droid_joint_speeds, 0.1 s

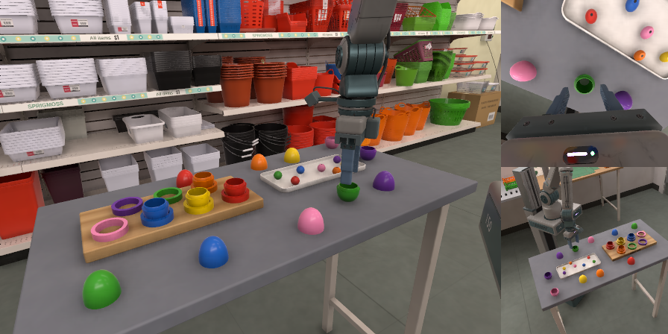R joints -3 31 -37 131 38 29 -64, 387 -180 64, 0 0 -100, 0 -100 0, 60. Torso joints 536. Base. Camera 291 424 304, 44 -82 -36, -89 -46 -4

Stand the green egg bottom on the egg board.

[0.17, 0.13, 0.20, 0.00, 0.17, -0.15, -0.15, 0.45, -0.001, 0.000, 0.000, 0.00]
